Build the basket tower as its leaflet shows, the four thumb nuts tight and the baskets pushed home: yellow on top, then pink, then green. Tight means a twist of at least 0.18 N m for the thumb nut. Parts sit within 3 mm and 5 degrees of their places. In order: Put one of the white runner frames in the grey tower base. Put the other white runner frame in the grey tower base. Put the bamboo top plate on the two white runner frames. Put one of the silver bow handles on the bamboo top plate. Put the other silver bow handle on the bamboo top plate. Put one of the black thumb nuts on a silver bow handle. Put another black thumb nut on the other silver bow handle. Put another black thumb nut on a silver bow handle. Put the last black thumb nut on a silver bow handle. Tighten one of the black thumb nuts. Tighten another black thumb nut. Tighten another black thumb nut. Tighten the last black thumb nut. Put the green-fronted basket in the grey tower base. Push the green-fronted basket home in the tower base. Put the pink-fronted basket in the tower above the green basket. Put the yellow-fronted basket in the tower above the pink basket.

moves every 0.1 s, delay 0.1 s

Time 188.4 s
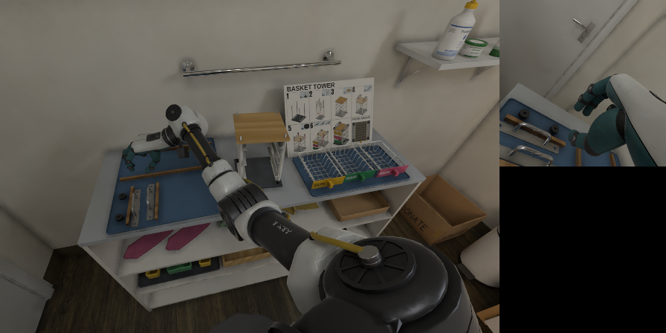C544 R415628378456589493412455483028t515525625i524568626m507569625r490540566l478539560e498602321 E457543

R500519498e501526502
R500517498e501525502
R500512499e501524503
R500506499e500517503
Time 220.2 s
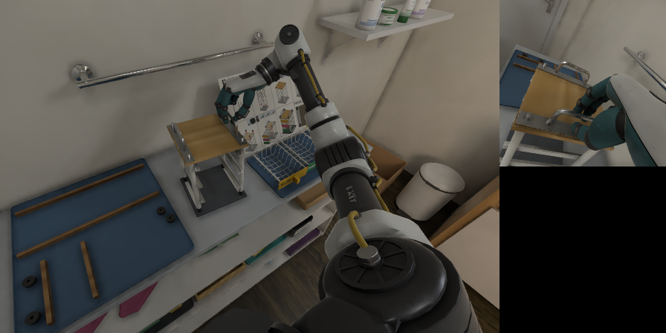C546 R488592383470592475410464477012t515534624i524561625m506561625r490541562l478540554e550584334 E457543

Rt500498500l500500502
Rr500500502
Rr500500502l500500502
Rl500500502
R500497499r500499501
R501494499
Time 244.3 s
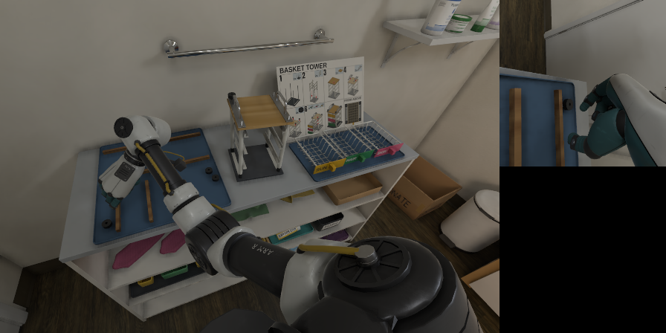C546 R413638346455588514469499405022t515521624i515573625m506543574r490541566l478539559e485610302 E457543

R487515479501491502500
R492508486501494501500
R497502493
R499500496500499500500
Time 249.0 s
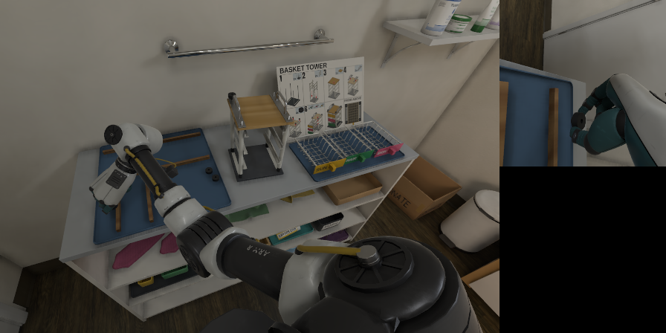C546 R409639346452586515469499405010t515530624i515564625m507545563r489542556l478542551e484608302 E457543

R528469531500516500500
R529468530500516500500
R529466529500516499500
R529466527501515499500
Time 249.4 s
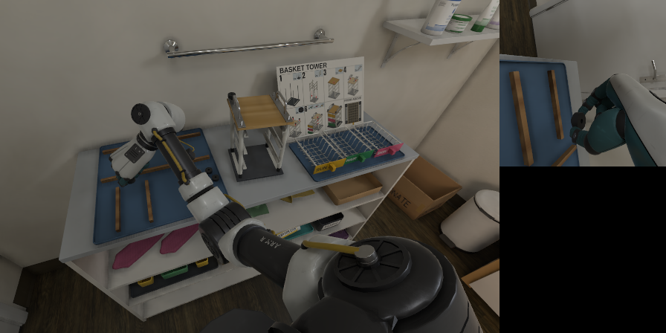C546 R420627360457587525448498415010t515530624i515564625m507545563r489542556l478542551e493610309 E457543

R529466526501514499500
R530466526501515499500
R530466525501515499500
R531467523501515499500
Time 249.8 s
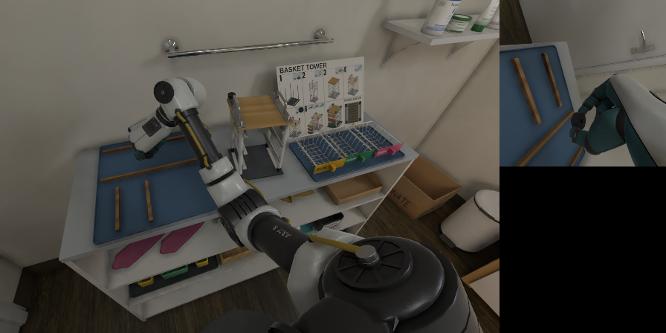C546 R433613372465587534430500428010t515530624i515564625m507545563r489542556l478542551e501607317 E457543

R532466523501515500500
R532467523501516500500
R533467523502516500500
R534468523501517500500
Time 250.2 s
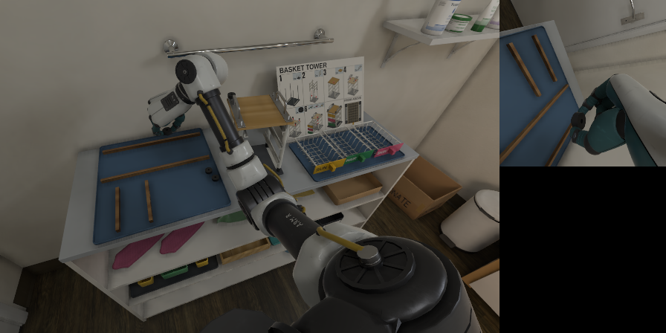C546 R446600382473587542416501445010t515530624i515564625m507545563r489542556l478542551e511603324 E457543

R535469523501517500500
R535471523501517500500
R535472523501518500500
R535475522500518501500
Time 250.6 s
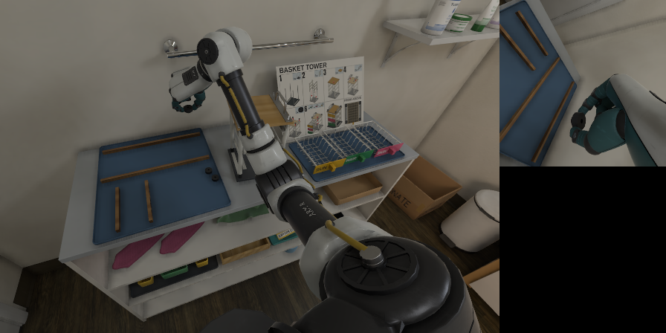C546 R461588393484586548406501467010t515530624i515564625m507545563r489542556l478542551e520597330 E457543

R536477523500518501500
R538480523500517501500
R539483524500518501500
R540487524500518501500
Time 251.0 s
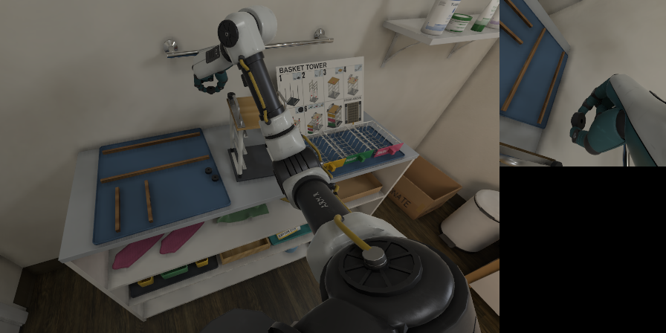C546 R476579403496586550400500492010t515530624i515564625m507545563r489542556l478542551e529591334 E457543

R541490525500519501500
R543494525500519501500
R544499526500519501500
R545505526500518500500
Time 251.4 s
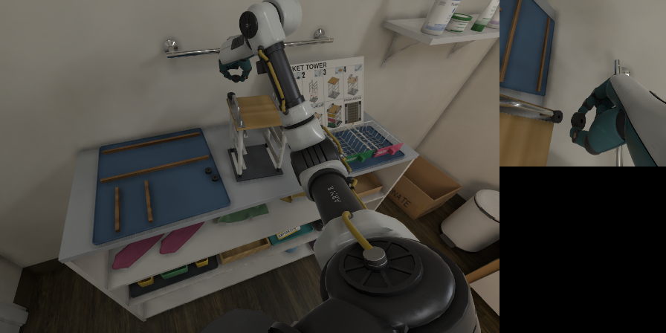C546 R494576414507587549402498518010t515530624i515564625m507545563r489542556l478542551e538587336 E457543

R544510524500517500500
R542514522500515499500
R537517518500513498500
R529519513501510498500
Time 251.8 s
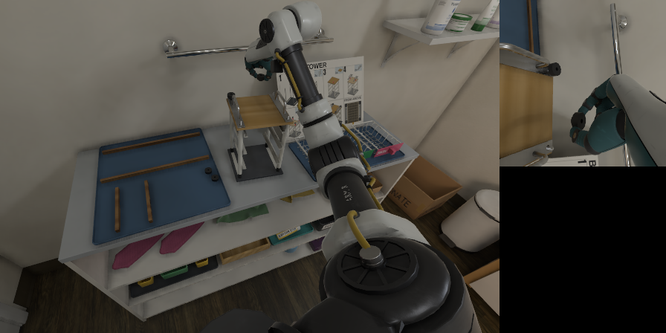C546 R512580424519587545409498541010t515530624i515564625m507545563r489542556l478542551e547584335 E457543

R519518508501507499500
R511514504500504499500
R504508501
R500503499
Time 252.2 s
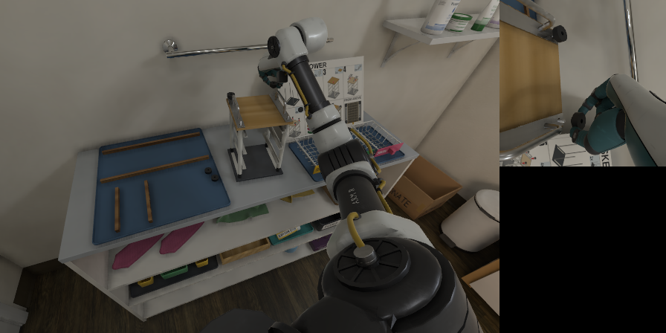C546 R522588429525587543414500551010t515530624i515564625m507545563r489542556l478542551e552586333 E457543

hold
R500498498501500500500t500510498r500501500
hold
hold
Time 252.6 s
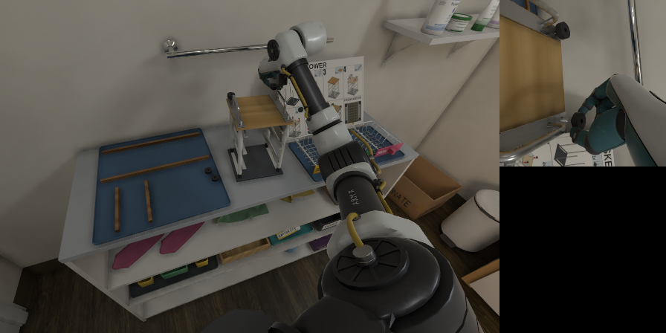C546 R522589429525587543414500551010t515530624i515564625m507545563r489543556l478542551e552586333 E457543

hold
hold
hold
R499498497
hold
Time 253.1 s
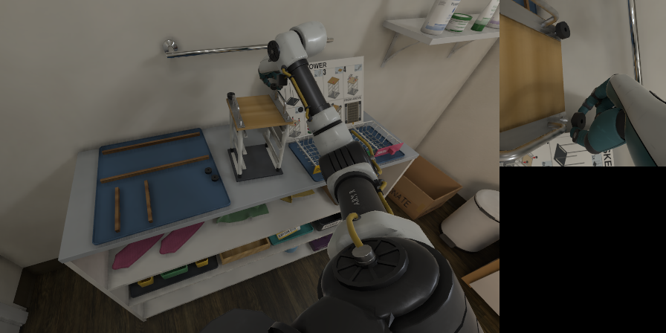C546 R522589429525587543414500551009t514530624i515564625m507545563r490543556l478542551e552586333 E457543

hold
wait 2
R500499498499500500500
R500501498
R500501498499500501500
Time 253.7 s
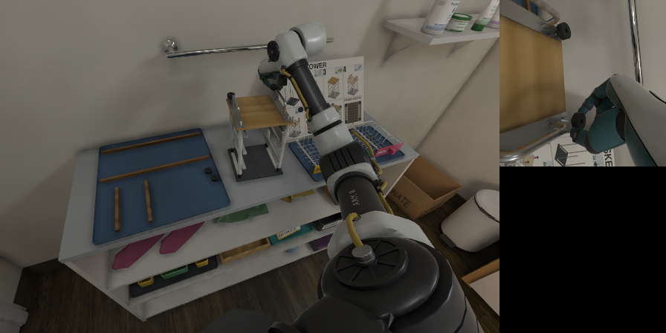C546 R522590429525587542414500551009t514530624i515564625m507545563r490543556l478542551e552586332 E457543

R500502498499500501500
R500502498
R500504498
R500504498
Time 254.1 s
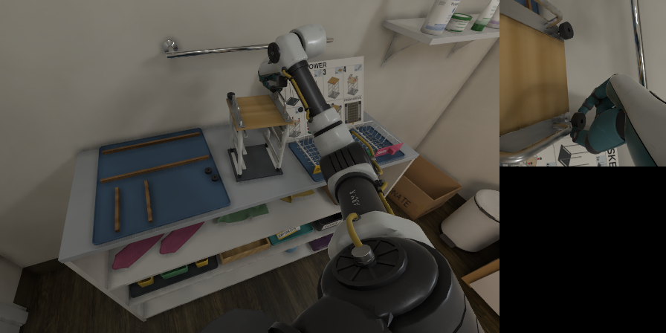C546 R522591428525588541414500551009t514530624i515564625m507545563r490543556l478542551e553586332 E457543

R500503499
R500503499
R500502498
hold
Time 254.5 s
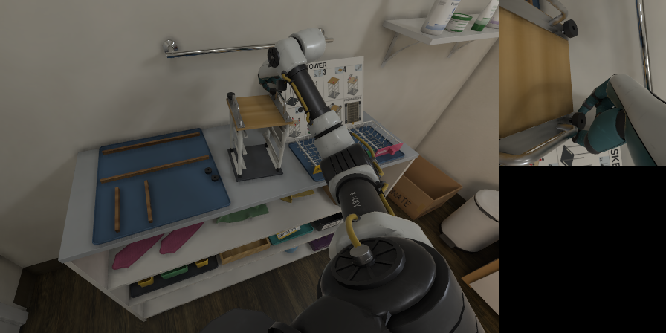C546 R522594429525588541414500551010t514530624i515564625m507545563r490543556l478542551e553587332 E457543

hold
Rt501507498i501493498
Rt500502499i500497499
Rt500499500i500501500
Rt500497500i500503500
Rt500495500i500505500
Rt501493500i500506500m500499505r500498503l501498502
Rt501495500i500503500m500498507r500499503l500499503
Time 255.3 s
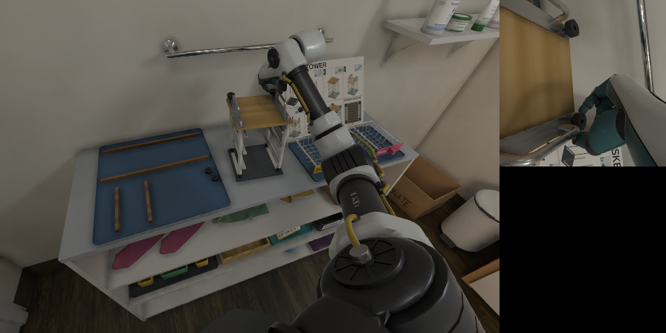C546 R522594428525588541414500551014t514527624i515568625m507545563r490543556l478542551e554587331 E457543

Rm500498508r500498507l501498506
Rm499500506r500500504
R498494497l500500503
R497490495r500500502l500500502
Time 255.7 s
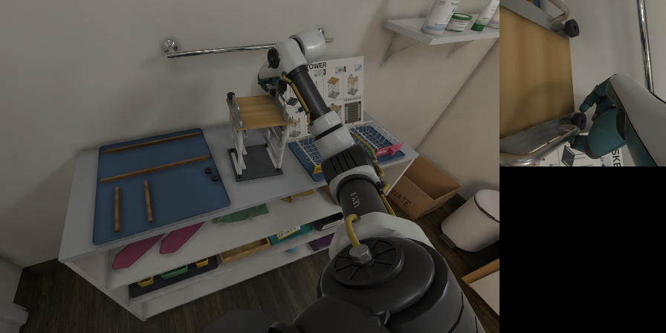C546 R522594428525588541414500551019t515522624i515571625m507543571r490541562l479539557e554587331 E457543

R496485492m500501502r500500502
R496482490r500500502l501499502
R496482491m500500501r500500502
R497486493
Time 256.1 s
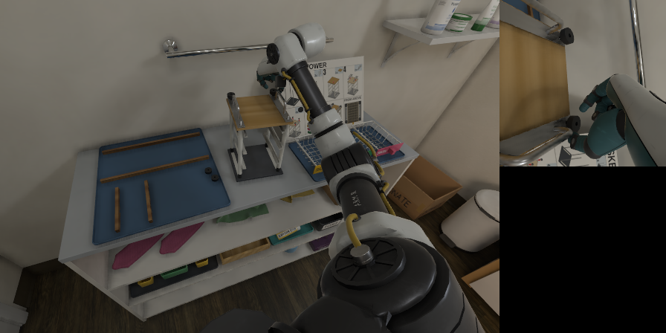C546 R520589426525588542414500551020t515522624i515571625m506544574r490541564l478539559e554587332 E457543

R498492496r500499501
hold
hold
hold
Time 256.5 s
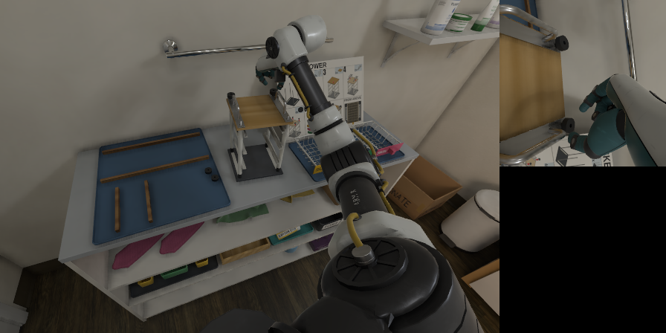C546 R519586425525588542414500551020t515522624i515571625m506543574r490540566l479539559e553586332 E457543

R500494498500502501500t500499500i500502500
R501490498500504501500
R502483497501507502500
R502478497501509502500
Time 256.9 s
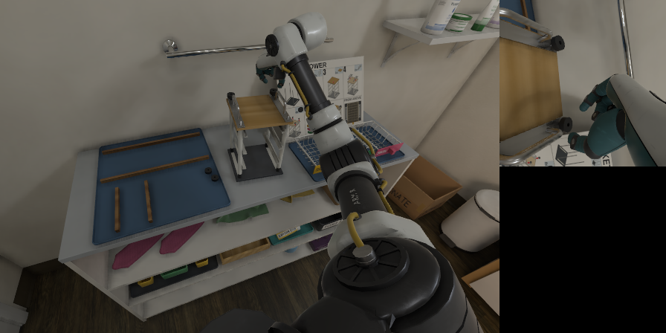C546 R520584425525588541416499554021t515521624i515573625m506543574r490540566l479539559e552586333 E457543

R503475496502511502500
R503477496502511502500
R503482497501509502500
R502488498501505502500
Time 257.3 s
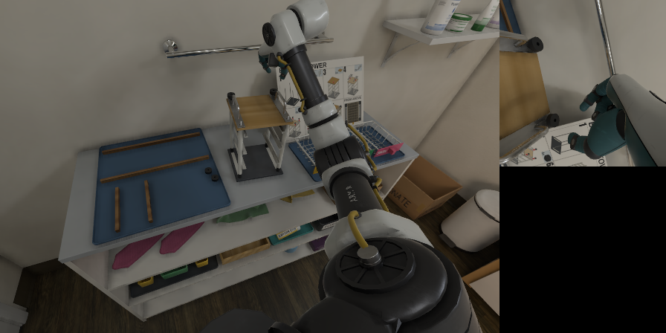C546 R521576424528588539425495566022t515521624i515573625m506543574r490540566l479539559e549584334 E457543

R501493498
R501496498500501500500
hold
hold
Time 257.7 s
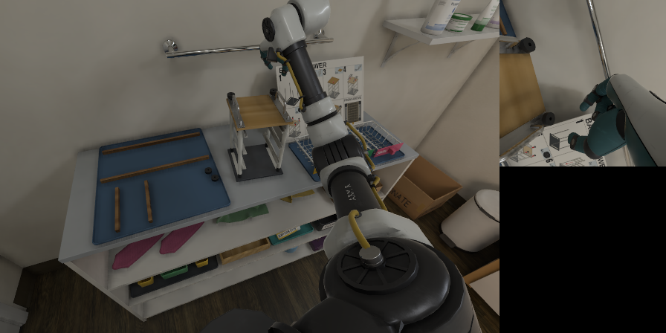C546 R522574424528588538427494568022t515521624i515573625m506543574r490540566l479539559e548583335 E457543

hold
B501503500
B504510500
B509521501
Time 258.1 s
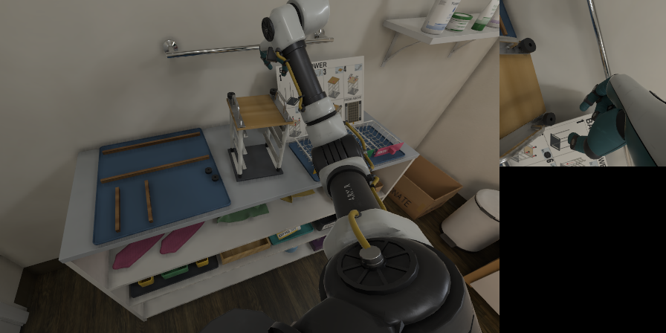C546 R521574424528588538427494568022t515521624i515573625m506543574r490540566l479539559e547583335 E457543

B513532501
B517543501
B520550502
B523555502
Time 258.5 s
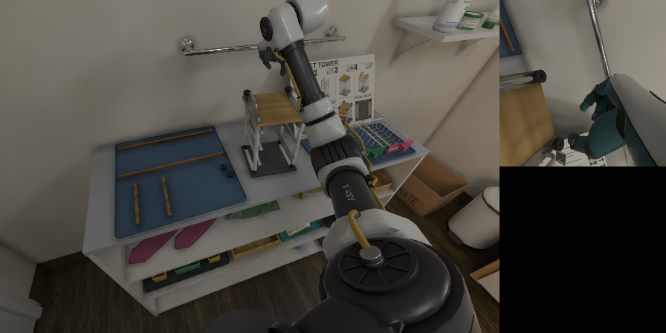C546 R520574423528588538427494568022t515521624i515573625m506543574r490540566l479539559e549584336 E457543

B524557502
B524559502
B523557501
B521552501
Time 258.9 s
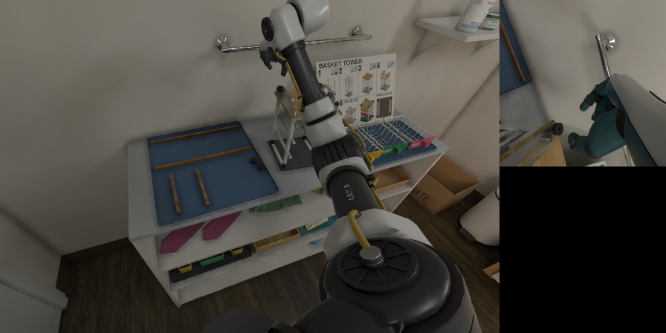C546 R521574424528588538427494568022t515521624i515573625m506543574r490540566l479539559e551584336 E457543

B518546502
B515539502
B512530501
B508518500
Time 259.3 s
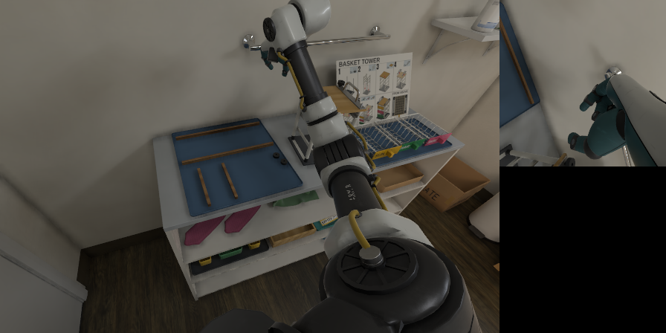C546 R522574424528588538427494568022t515521624i515573625m506543574r490540566l479539559e551583336 E457543

hold
hold
hold
hold
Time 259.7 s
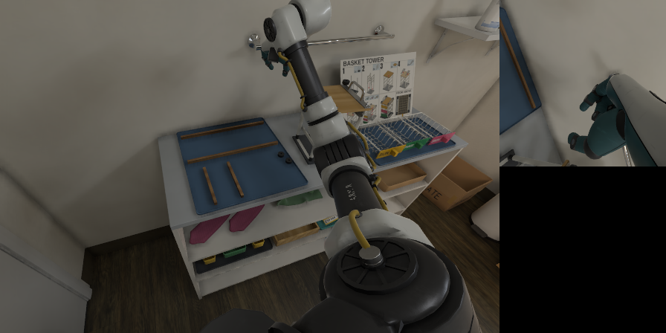C546 R522574424528588538427494568022t515521624i515573625m506543574r490540566l479539559e549583335 E457543

hold
hold
hold
hold
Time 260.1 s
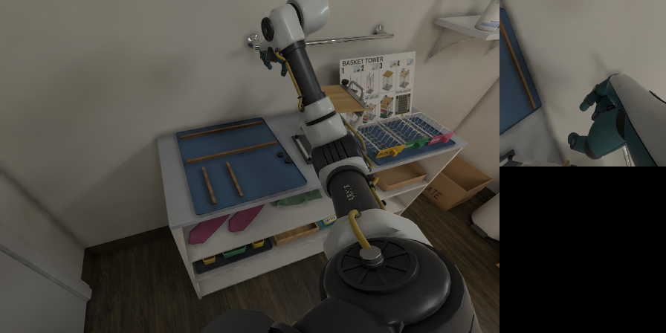C546 R521574424528588538427494568022t515521624i515573625m506543574r490540566l479539559e548584335 E457543

hold
R500503499500502500500
R500509500499505500500
R500520501498509500500
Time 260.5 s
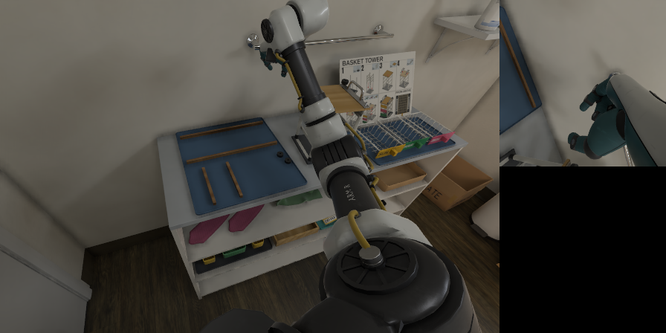C546 R521575424529588537428494570022t515521624i515573625m506543574r490540566l479539559e547584335 E457543

R502529503497513500500
R504539503496517500500
R505544503496519500500
R505548501496520500500
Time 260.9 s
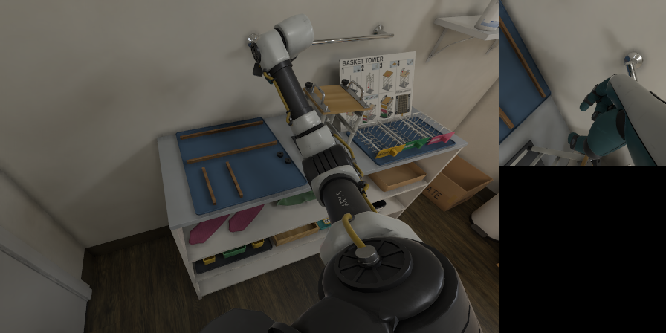C546 R523589425535590526444498583022t515521624i515573625m506543574r490540566l479539559e544589333 E457543

R505549499497521499500
R506550496498522498500
R506549495499521498500
R506548493499520497500
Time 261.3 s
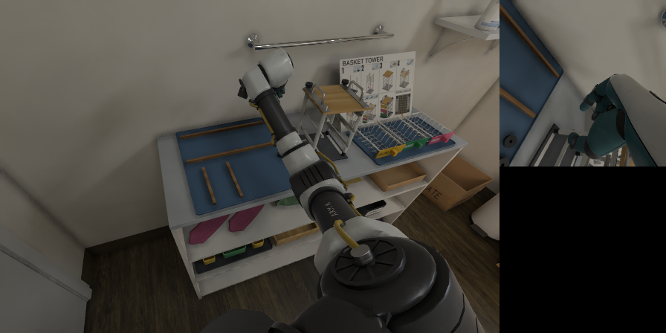C546 R526610425541591510471502596022t515521624i515573625m506543574r490540566l479539559e538598330 E457543

R506548492500519497500
R505547490501519496500
R505546489501518496500
R504541488502516496500
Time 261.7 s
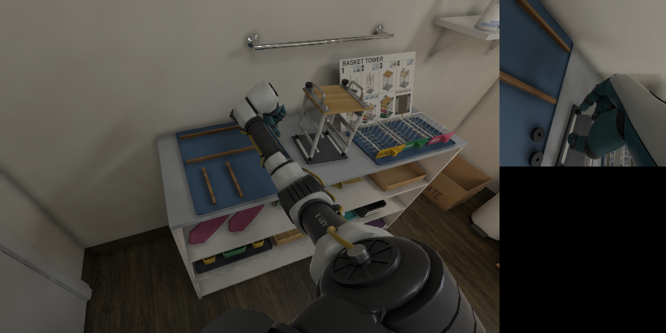C546 R528630421546589498499503600022t515521624i515573625m506543574r490540566l479539559e532605325 E457543

R504534489502513497500
R503525491502510497500
R501516494501506498500
R500506496501503499500
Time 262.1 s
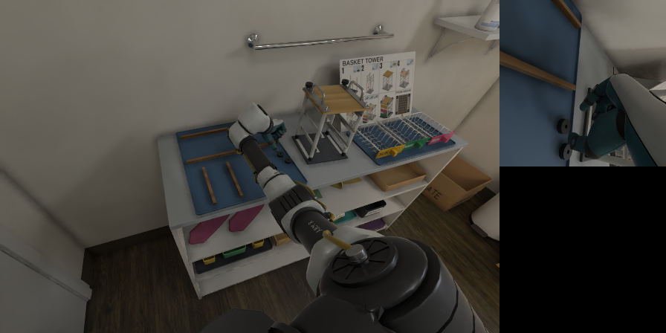C546 R530644417549587492516501599022t515521624i515573625m506543574r490540566l479539559e528609321 E457543

R500500498
hold
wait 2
R502501498
R505506498
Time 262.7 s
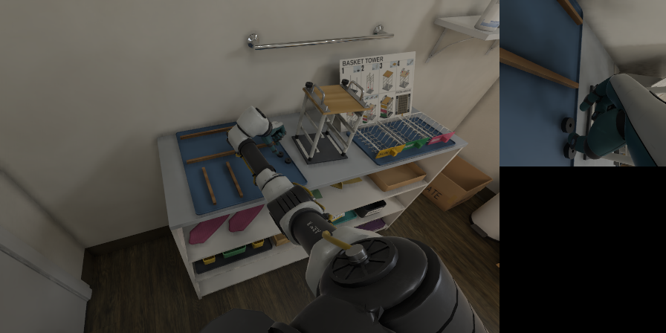C546 R530645417549587491517500598022t515521624i515573625m506543574r490540566l479539559e527610321 E457543

R508511497
R509514497
R508513497
R506508497
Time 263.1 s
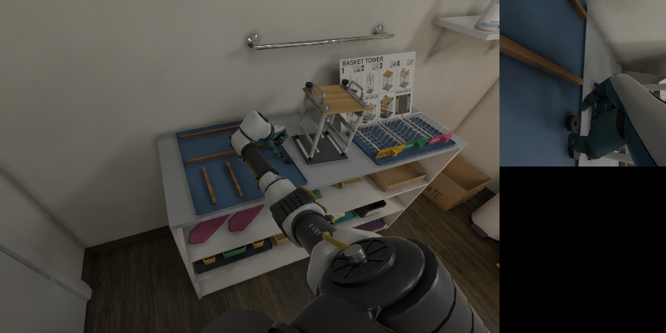C546 R533650417549587491517500598022t515521624i515573625m506543574r490540566l479539559e529611320 E457543

R503502498
hold
hold
Rt501506500i500495500
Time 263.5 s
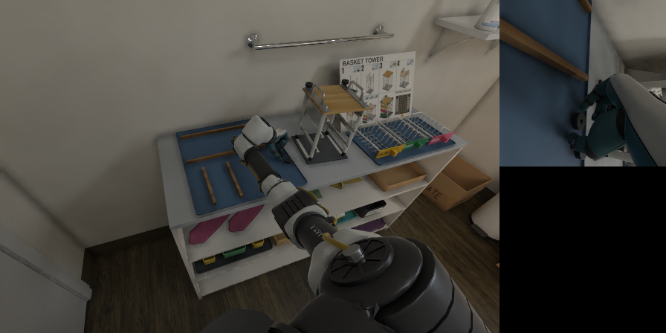C546 R534653416549587491517500598022t515521624i515573625m506543574r490540566l479539559e530612319 E457543

Rt500511500i500489500
hold
Rt500502500i500498500
Rt501505498i501495498m500500498r500500498l500501498
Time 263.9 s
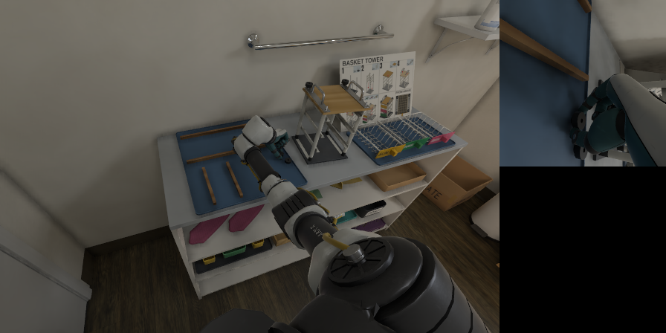C546 R534653416549587491517500598011t514529625i515566626m506543574r490540566l479539559e530612319 E457543

Rt502510497i502491497m500500497r500500497l501500497
Rm500500497l501500497
Rt501510498m500500497r500500497l501501497
Ri500491498m500500497r500500497l501500497
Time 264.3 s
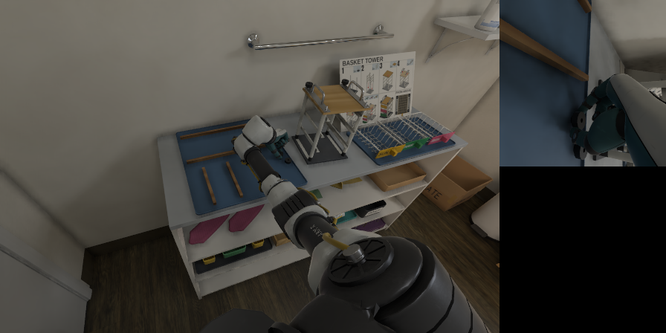C546 R534653416549587491517500598010t515530624i516565625m506543571r490540563l479539557e530612319 E457543

Rm500500497l500500498
Rm500500497r500500497l500500498
Rt501511497i501490497m500500497l500500498
hold
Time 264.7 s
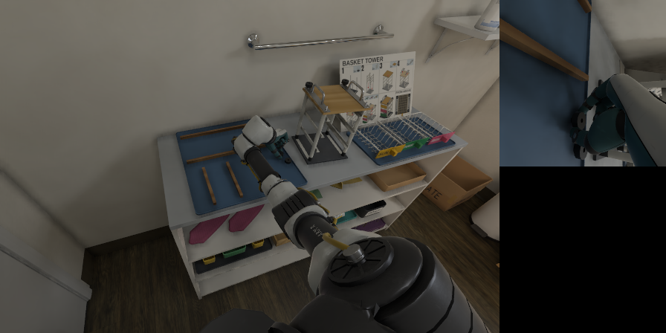C546 R534653416549587491517500598009t515530624i515565625m506543567r490540560l479540554e530612319 E457543

Rm500500497r500501498l500501498
R500496499
R500493499
R500488499i502491498m500501499r500501499l500501499
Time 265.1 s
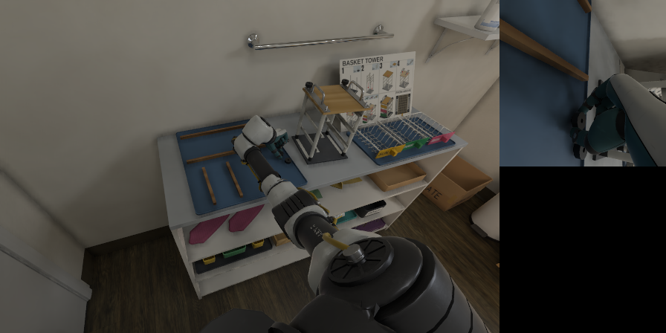C546 R534652416549587491517500598009t515530624i515565625m506543564r490541557l478540552e530612319 E457543

R500483498
R500482498
R500485498m500501499r499501499l500501500
R500490498
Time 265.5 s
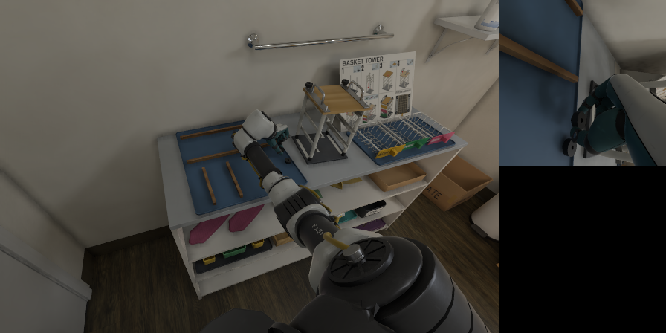C546 R534647416549587491517500598010t515530624i516565625m506544563r490542557l478541551e531611320 E457543

R500494499
hold
hold
hold
R500496498
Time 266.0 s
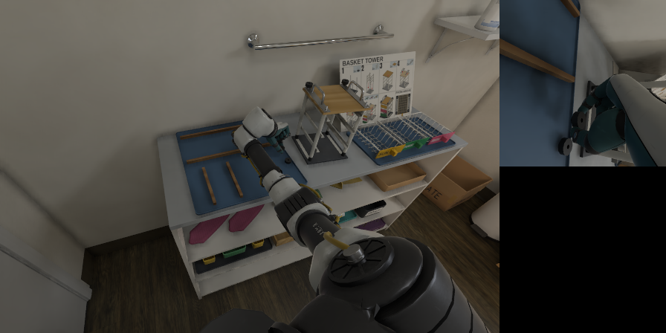C546 R534645416549587491517500598010t514530624i516565625m506545562r489542556l478542551e531611320 E457543

R500491499e499492501
R500484499t503510497e498484501
R500476499e498476500
R500473498e498474500
